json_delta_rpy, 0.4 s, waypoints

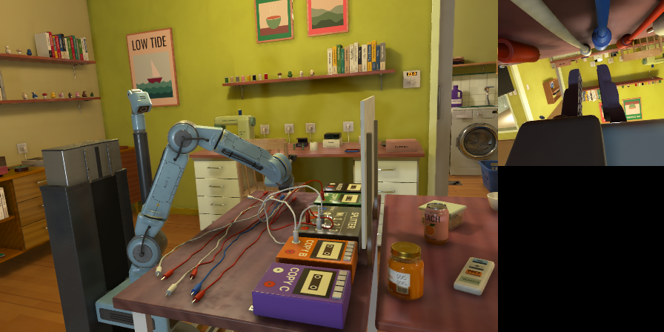R 480 351 38, -1 82 -57, -100 -1 1, 18. Base. Camera 853 -972 392, -37 91 -19, 93 36 -7

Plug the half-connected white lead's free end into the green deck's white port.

{"arm": {"position": {"x": -0.7, "y": 15.0, "z": -23.1}, "rotation": {"roll": 0.0, "pitch": 0.0, "yaw": 0.3}, "grip": 0.00}}
